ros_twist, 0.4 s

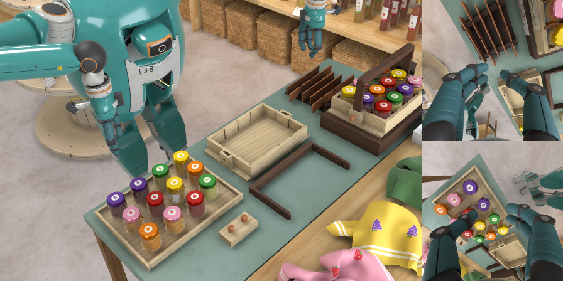R 358 -292 995, 1 1 -100, -86 51 0, 50, tips 0 -35 145, 12 32 146, -12 32 146. L 442 349 996, -11 2 -99, 88 -47 -10, 20, tips 0 22 145, 12 -15 146, -12 -15 146. Base. Camera 1193 -651 1711, -60 47 -65, 67 74 -8

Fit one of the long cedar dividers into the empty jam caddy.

right_twist: {linear: {x: 0.000, y: 0.000, z: 0.000}, angular: {x: 0.00, y: 0.00, z: 0.00}}
right_gripper: {position: 0.054}
right_thumb: {thumb_x: 0.000, thumb_y: 0.000, thumb_z: 0.000}
right_index: {index_x: 0.000, index_y: 0.000, index_z: 0.000}
right_middle: {middle_x: 0.000, middle_y: 0.000, middle_z: 0.000}
left_twist: {linear: {x: -0.039, y: 0.110, z: -0.057}, angular: {x: 0.05, y: 0.03, z: 0.57}}
left_gripper: {position: 0.006}
left_thumb: {thumb_x: 0.000, thumb_y: -0.022, thumb_z: -0.010}
left_index: {index_x: 0.000, index_y: 0.016, index_z: -0.006}
left_middle: {middle_x: 0.000, middle_y: 0.016, middle_z: -0.006}
cmd_vel: {linear: {x: 0.000, y: 0.000}, angular: {z: 0.000}}
